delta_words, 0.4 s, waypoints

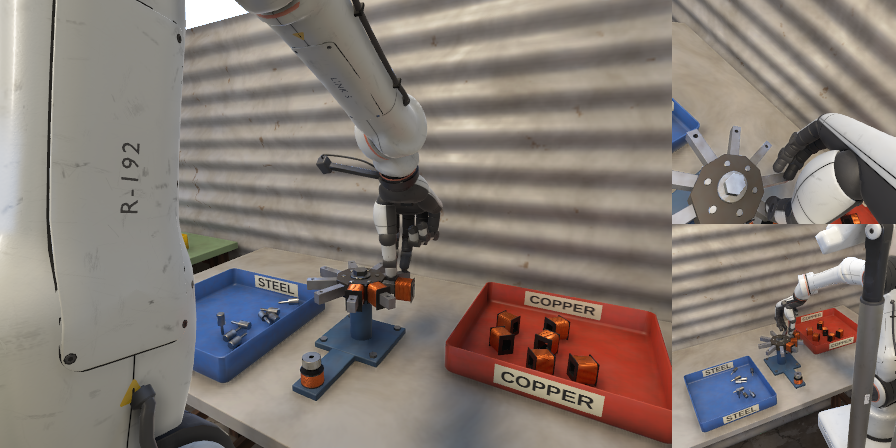R 108 257 685, -1 100 0, 38 0 93, 35, tips 22 39 177, 34 95 178, 9 95 178, -14 57 94, -31 56 84. Base. Camera 414, -1 24 97, 100 3 0

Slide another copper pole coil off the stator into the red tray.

R right 2 up 10 near 26 tipaway 0 open 1t500499500i500499500m500500500r500500500l500500500 B500500500
